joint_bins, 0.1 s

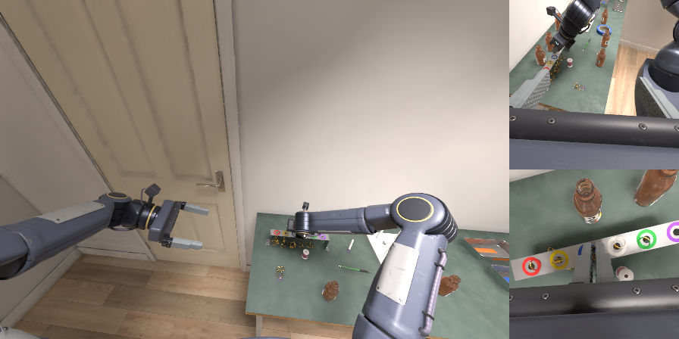R joints 28 47 34 109 75 -45 95, 541 -244 906, 46 -16 -87, -32 -95 0, 4. L joints -1 9 -16 110 48 81 64, 379 129 1187, 0 -92 -40, -100 -3 7, 110. Torso joints 576. Base. Camera 61 -6 1608, 82 -5 -57, -6 -100 0

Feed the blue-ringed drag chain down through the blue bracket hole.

128 128 128 128 129 128 127 56 128 128 128 128 128 128 128 255 128 128 128 128
